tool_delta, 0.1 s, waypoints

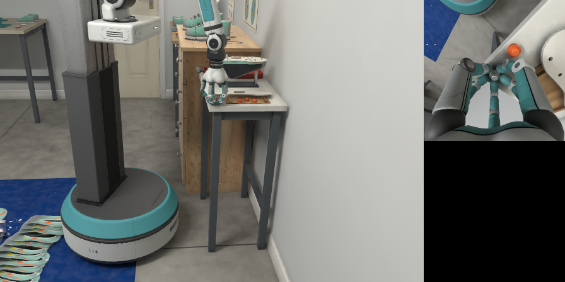R 31 546 1540, 0 100 0, 100 0 -9, 24, tips 0 -20 145, 20 -7 145, 12 16 145, -12 16 145, -19 -6 145. Camera 1379, 1 43 90, 100 -3 0

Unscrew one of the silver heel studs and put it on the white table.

R500499500500500500505t500496501i502499500m501501501r499502501l499500501
